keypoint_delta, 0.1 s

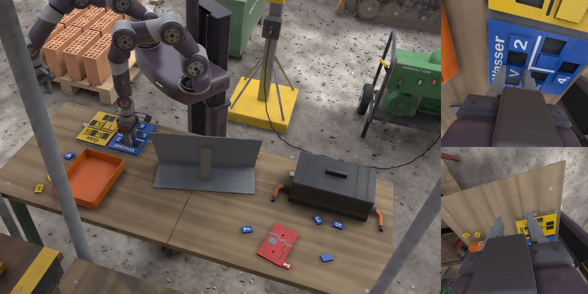R -681 1076 1392, 0 100 1, 36 -1 93, 50. L -330 1238 1315, 1 100 0, 30 0 95, 37. Base. Camera 1270, 3 69 72, 100 -5 0

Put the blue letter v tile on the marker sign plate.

R500500500 L500506500496500489503500510 B500500500
